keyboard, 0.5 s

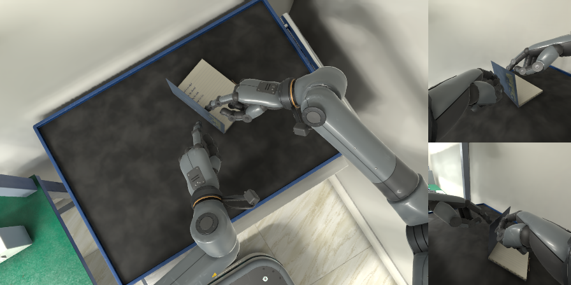R 42 874 193, -40 85 -35, -84 -19 50, 0, tips 35 77 94, 29 110 121, 6 40 65, -13 38 60. L -8 884 124, 25 85 45, 62 21 -75, 0, tips 35 -78 94, 30 -110 121, 6 -40 65, -13 -38 59. Camera 1926, 0 99 16, 100 0 0

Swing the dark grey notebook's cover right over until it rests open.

R> d1 r8 s2 e1 l1 L> a19 f14 s24 k1 l1
